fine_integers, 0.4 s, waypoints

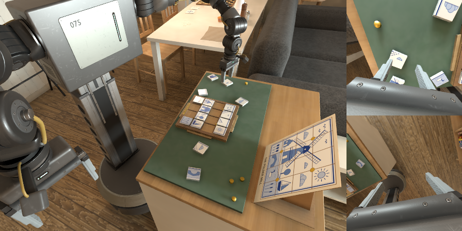R 498 -358 353, 0 0 -100, 0 -100 0, 110. L 348 573 70, 0 -1 -100, -11 -99 1, 62. Base. Camera 788 -327 724, -51 51 -70, 75 66 -7
49791,-35843,35319,-31405,18,-26,11000,34801,57303,6988,31302,-1718,-39,6206,0,0,0

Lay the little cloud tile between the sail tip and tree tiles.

49820,-35863,35315,-31407,17,-23,11000,34445,59597,6366,31106,-4562,45,6206,4,0,-4
